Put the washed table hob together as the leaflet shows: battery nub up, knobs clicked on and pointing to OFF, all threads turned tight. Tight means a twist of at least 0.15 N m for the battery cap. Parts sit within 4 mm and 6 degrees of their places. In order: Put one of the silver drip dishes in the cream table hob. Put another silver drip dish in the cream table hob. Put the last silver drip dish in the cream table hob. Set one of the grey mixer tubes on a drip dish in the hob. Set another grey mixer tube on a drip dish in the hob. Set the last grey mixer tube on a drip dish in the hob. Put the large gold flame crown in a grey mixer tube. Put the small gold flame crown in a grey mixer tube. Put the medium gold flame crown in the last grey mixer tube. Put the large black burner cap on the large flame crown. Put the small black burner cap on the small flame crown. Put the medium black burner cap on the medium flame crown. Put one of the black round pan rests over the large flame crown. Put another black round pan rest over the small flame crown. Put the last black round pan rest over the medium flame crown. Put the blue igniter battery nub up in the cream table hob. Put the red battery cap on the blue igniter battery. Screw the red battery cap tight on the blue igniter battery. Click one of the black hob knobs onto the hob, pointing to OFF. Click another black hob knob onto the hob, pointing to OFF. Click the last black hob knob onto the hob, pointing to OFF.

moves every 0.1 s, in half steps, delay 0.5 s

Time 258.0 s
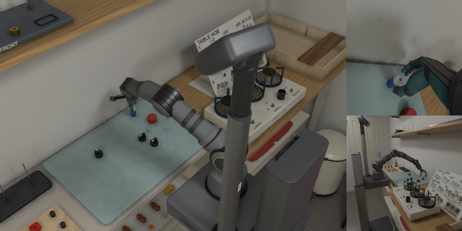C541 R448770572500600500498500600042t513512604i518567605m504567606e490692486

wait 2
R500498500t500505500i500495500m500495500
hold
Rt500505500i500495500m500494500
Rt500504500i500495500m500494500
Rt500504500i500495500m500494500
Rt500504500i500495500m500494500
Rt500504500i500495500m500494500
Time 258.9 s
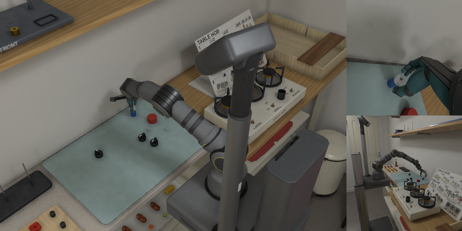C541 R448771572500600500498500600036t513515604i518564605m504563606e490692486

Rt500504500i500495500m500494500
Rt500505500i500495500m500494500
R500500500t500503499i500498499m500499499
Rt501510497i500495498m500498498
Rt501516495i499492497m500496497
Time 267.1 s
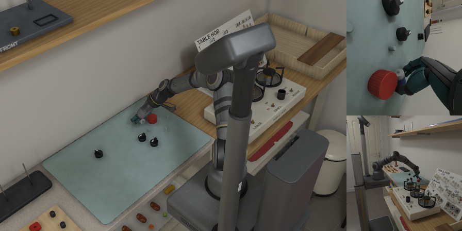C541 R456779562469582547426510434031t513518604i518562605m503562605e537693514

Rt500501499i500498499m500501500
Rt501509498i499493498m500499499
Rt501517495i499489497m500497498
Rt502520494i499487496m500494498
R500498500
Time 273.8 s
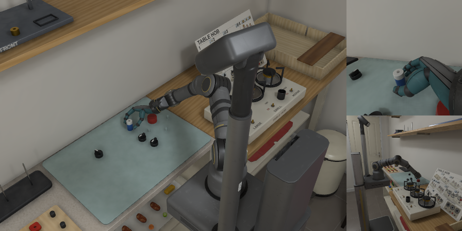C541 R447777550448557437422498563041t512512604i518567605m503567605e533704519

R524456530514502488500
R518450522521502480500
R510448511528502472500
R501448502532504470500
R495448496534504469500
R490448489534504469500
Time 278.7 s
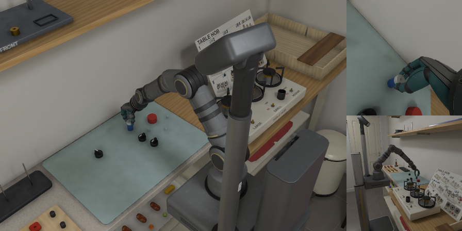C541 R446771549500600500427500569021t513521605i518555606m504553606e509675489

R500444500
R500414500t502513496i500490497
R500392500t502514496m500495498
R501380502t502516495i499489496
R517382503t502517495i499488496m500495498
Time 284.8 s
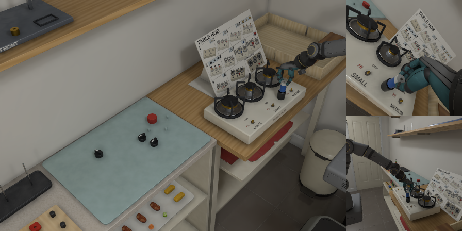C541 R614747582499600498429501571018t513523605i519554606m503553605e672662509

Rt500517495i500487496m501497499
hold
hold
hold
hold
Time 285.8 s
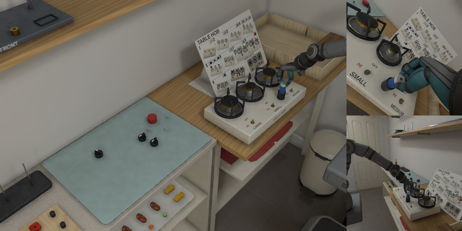C541 R614749582499600498429501571018t513523605i518554606m504553605e672663510

R503530501500502500500
R500530500
R500528500
R501522502
R501516502
R501508502
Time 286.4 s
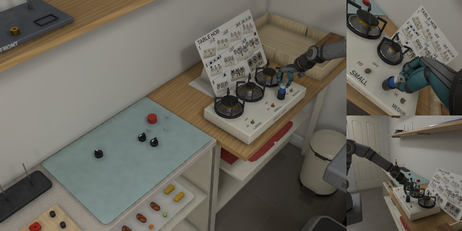C541 R615751582499600498429501571018t513523605i518554606m504553605e671663511

hold
hold
Rt500509498i499493498m500498499
Rt501500500i500499500m500499500
Rt500499500i500501500m500501500
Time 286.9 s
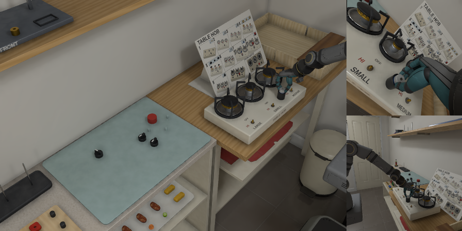C541 R615757582499600498430501571018t513523605i518554606m504553605e670665514

R501496502t500499500i500502500m500502500
R501476502t500499500i500503500m500503500
R496454500t500498500i500503500m500504500
R475440499502496499500t499492500i500508500m500509500
R453442497t499488500i500512500m500513500
R440460497504494498500t499485499i500515499m500515500
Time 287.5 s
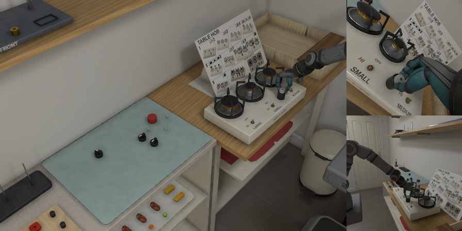C541 R615757582499600498430501571021t514521605i518556606m504554605e670665514

R440480497t500490499m500512500
R459494499502496499500
Rt500498500
hold
hold
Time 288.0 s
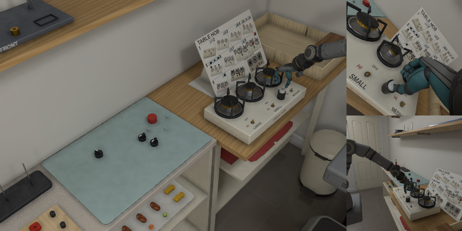C541 R611748582500600498429501570037t513514605i518564606m504563605e670663510

hold
hold
B502503500
B507508500
B512515500
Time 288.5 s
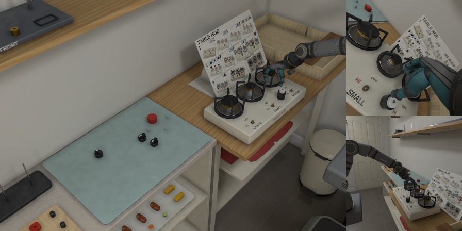C541 R603746582500600500427501568058t512504604i518575605m504575605e667664510

B517522500
B522528499
B526533499
B530538499
B534543500
B537547500
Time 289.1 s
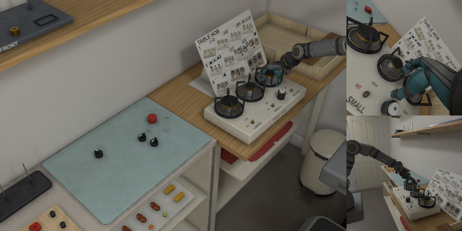C541 R596746581500600500427500568058t512504604i518575605m504575605e659664509

B540550499
B542553499
B544555499
B544557499
B545557499
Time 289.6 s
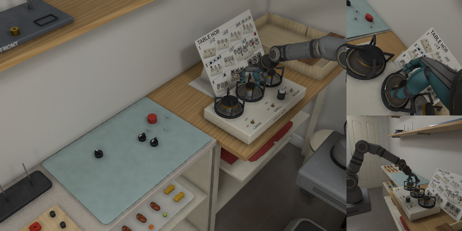C541 R573746577500600500427500569058t512504604i518575605m504575605e639664506

B545557499
B544556499
B542554499
B541551499
B539548500
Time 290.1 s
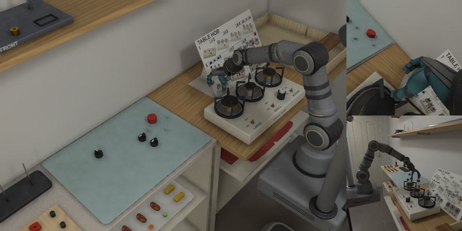C541 R537746572500600500427500569058t512504604i518575605m504575605e604664501

B535545500
B531540499
B528535499
B524530500
B519524500
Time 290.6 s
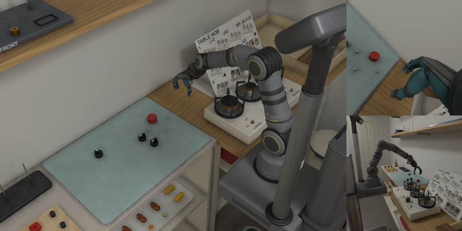C541 R497746567500600500428500569058t512504604i518575605m504575605e560664495

B514518500
B509511500
B504505500
hold
hold
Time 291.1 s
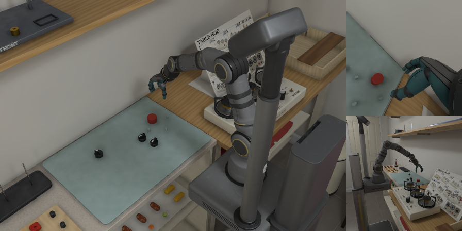C541 R476746564501600500428501569058t512504604i518575605m504575605e541664493

hold
hold
R496530497
R492564493
R489600492
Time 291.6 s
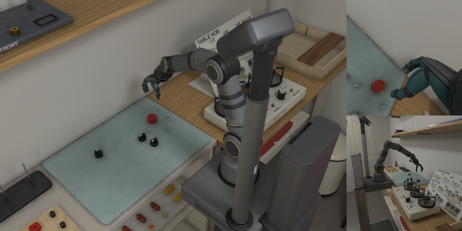C541 R471746564500600500428500569058t512504604i518575605m504575605e534664492

R492614493500502500500
R495614496
R498602496
R499582498
R500560500
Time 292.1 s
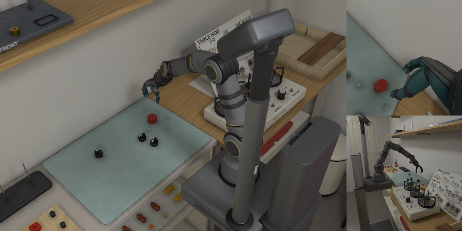C541 R470755563500600500428501569058t512504604i518575605m504575605e532666495

R501534502
hold
hold
hold
hold
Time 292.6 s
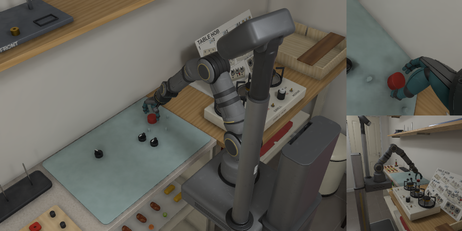C541 R469775562501600500428501570058t512504604i518575605m504575605e528673504

hold
R500498500
hold
hold
R498500501
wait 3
Rt500506500i500494500m500495500
hold
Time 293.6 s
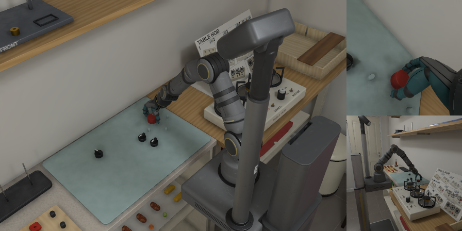C541 R469778562500600500428500570058t512504604i518575605m504575605e528675507

Ri500494500m500495500
Rt500505500i500494500m500495500
Rt500505500i500495500m500495500
Ri500495500m500495500
Rt500504500i500495500m500495500
Rt500504500i500499500m500495500
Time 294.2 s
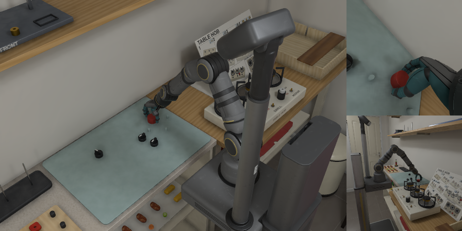C541 R469778562500600500428500570048t513509604i518569605m504570605e528675507

Rt500499500i500501500m500495500
Rt500502500i500498500m500499500
Rt501508499i499495500m500498499
Rt501511499i499494500
R500490500t500508499i500496499
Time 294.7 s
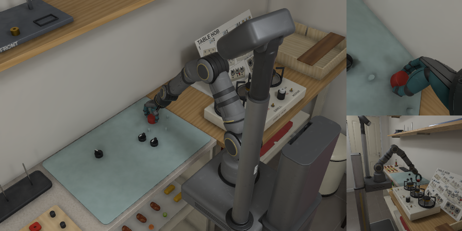C541 R469778562500600500428500570038t513513604i518563605m504564605e528675507

R500470500t500508499i500495499
R500442500m500497499
R500410500
R501390502500496500500
R503384501500492500500
R508396503500484500500t500510498i500494499
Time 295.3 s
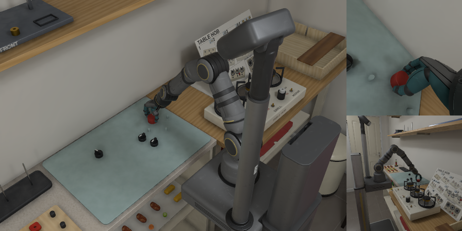C541 R469778562500600500428500570036t513514605i518563606m504563605e528675507

R516414505500472500500t501511498i500493499m500496499
R530434510500462500500t501512498
R545452513500456500500t501511498i499492499
R557468516498454501500
R565482516498454501500
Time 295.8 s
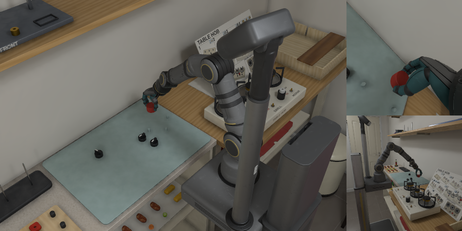C541 R469757562500600500426500567036t513514604i518563605m504563605e533666495

R568492519498456501500
R568498519500456500500
R568500519500456500500
R568500519500456500500
R567500517500456500500
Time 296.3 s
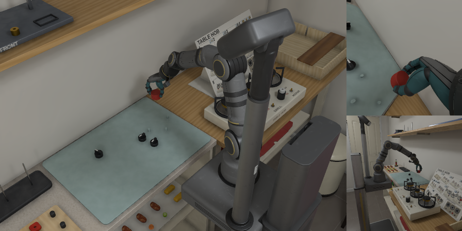C541 R477745563500600500411500546035t513515604i518563605m503563605e541664496

R565500516500458500500
R551500512500468500500
R529500508499482498500
hold
hold
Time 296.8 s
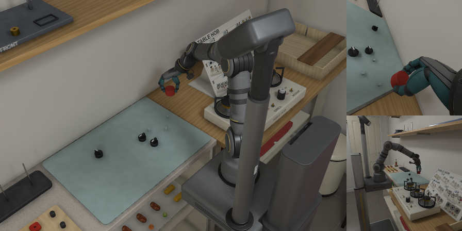C541 R492744567500600500401500513035t513514604i518563605m503563605e547666501

R500500500
hold
B499499500
B495494500
B489486500
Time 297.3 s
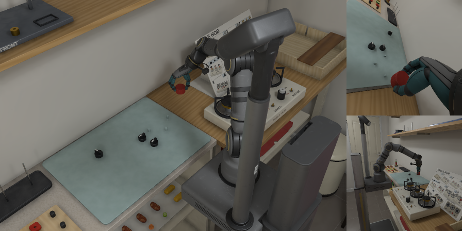C541 R501744570500600500400500492035t513514604i518563605m503563605e549669506

B483479500
B477472500
B472466500
B468461500
B464456499
B460452499
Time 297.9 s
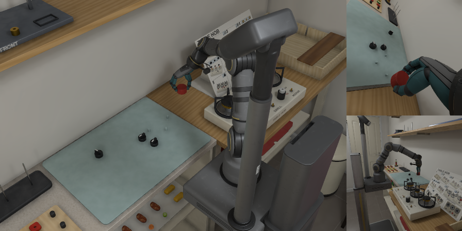C541 R504744570501600500400501492035t513514604i518563605m503563605e553668506

Rt500511498 B458449500
B456446500
B455445500
B455445500
B456446500
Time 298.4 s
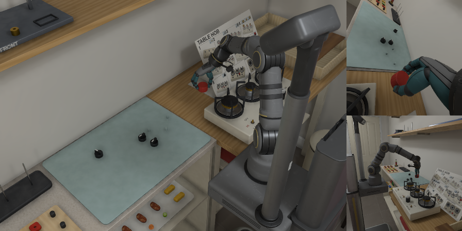C541 R532744573501600500400501492035t513514604i518563605m503563605e583668510

B458448499
B460451499
B463455500
B466459500
B471464500
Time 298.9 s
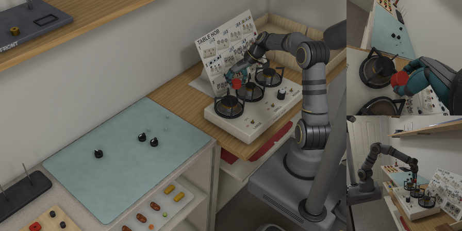C541 R566744577501600500400501492035t512514604i518563605m503563605e613668513

B476471500
B482478500
B487484500
B493491500
hold
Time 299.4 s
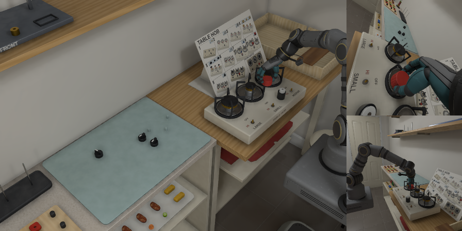C541 R598744581501600500400501492035t512514604i518563605m503563605e646668517

hold
hold
hold
hold
R508520494
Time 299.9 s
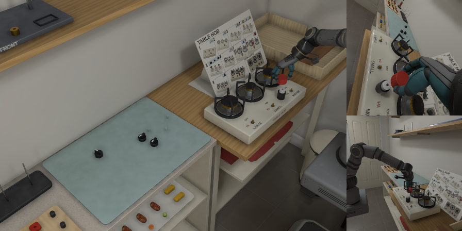C541 R613744583500600500400500492035t512514604i518563605m503563605e660668519

R517540489498500501500
R519548488
R512542492
R504532495
R502524499
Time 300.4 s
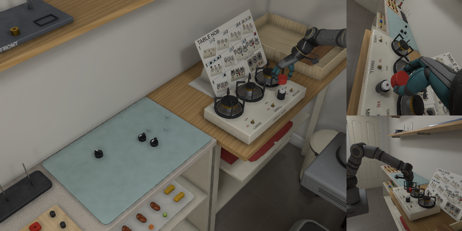C541 R612744583501600500400501492035t512514604i518563605m503563605e660668519

R501516502
R499510503
R496508502
R495508503
hold
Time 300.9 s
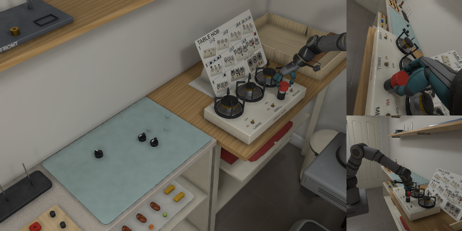C541 R615752581500600499400500492035t512514604i518563605m503563605e661669520

R498504501
R500502500
hold
hold
hold
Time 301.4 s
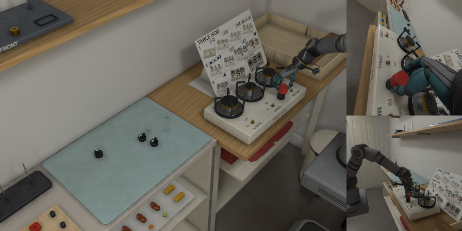C541 R614755581500600499400500492035t512514604i518563605m503563605e661671522

R500500500500522500500t502515498i500489498m500495499
R500500500500548500500t502516497i500489497
R500500500500580500500t502518497i499487497m500493499
R499500503500602500500
R501502502500614500500
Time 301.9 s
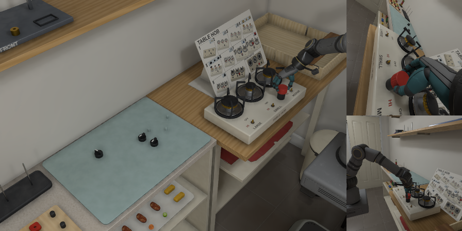C541 R614756581500600499400500492035t512514604i518563605m503563605e661671522

R501502502499614498500
R503502501500598500500
R503502501502578499500
R503502501502562499500
R501502502499556498500
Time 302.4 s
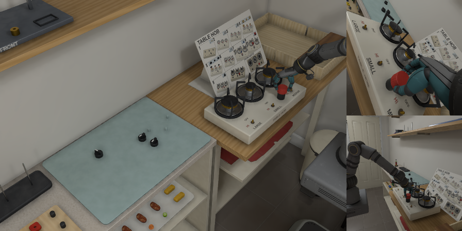C541 R614756581500600499413500549034t512515604i518562605m503562606e659664511

R501504502499556498500e442504469
R501502502499558498500
R503502501501562497500e431512466
R503502501501562497500
R504502503501578497500
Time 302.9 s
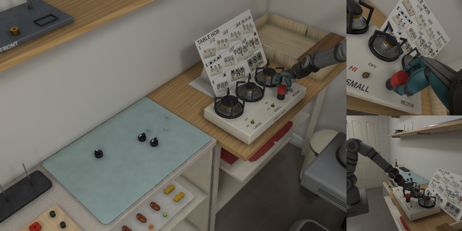C541 R614756582499600500458500591034t513515604i518563605m503562606e651662502

R504502503501596497500
R504502503501612497500
R503502501500620496500
R503502501500622496500
R504502500498622496500
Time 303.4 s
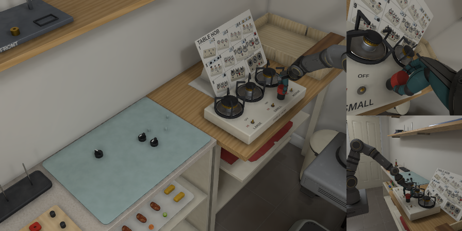C541 R614756582498600499505501600034t513515604i518563605m503562606e637665495

R504502500499620498500t500519496m501494498
R504504498499620498500
R504504498499620498500
R504504498497620499500
R504504498497608499500
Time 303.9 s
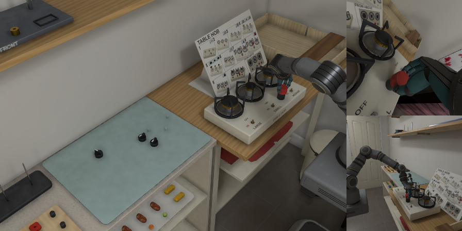C541 R614756582499600501575500566034t513514605i518562605m503562606e618677492

R504502498497588499500
R504502498498558501500
R504502498498530501500
hold
hold
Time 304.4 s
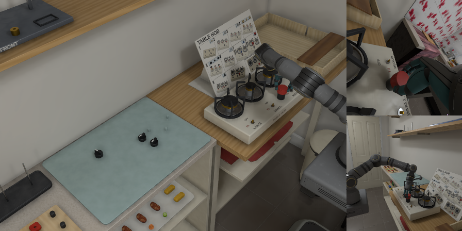C541 R615756582501600501596500471034t512514605i518562605m504562605e611696513

hold
Rt501513498i500492498m500496499
R502500499t500503500i500498500m500499500
Rt500499500i500501500m500501500
R502500499498494501500t500499500i500502500m500502500
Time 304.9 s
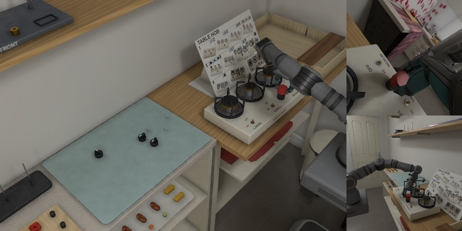C541 R615756582501600501585500447035t511513605i518561605m504562605e613699519

R501500502501474506500t500499500i500502500m500503500
R502500504505448513500t500498500i500503500m500503500
R502500504505414522500t500494500i500507500m500507500
R504498503505386527500t501494500i500509500m500509500
R504498503501370524500m500507500
R501498502497364517500t501499500
R499500503497364508500
R497500504499364503500
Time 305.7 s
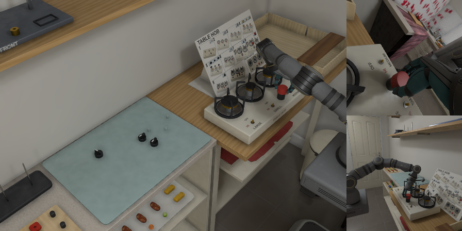C541 R615756582495600502594505465042t511510605i518564605m503565605e612693512

R496500502501364502500
R496500500501364502500
R496500500501364502500
R496498500501366502500
R498496501501368502500
